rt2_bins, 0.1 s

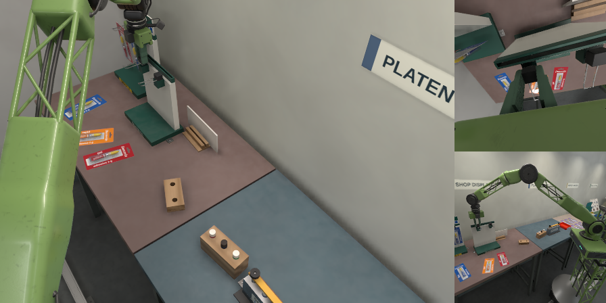R 1065 -20 1066, 0 1 -100, -79 -61 0, 22. Base. Camera -131 -332 1844, 70 0 -72, 2 -100 1

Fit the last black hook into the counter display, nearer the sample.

0 128 128 126 128 128 128 254 128 128 128
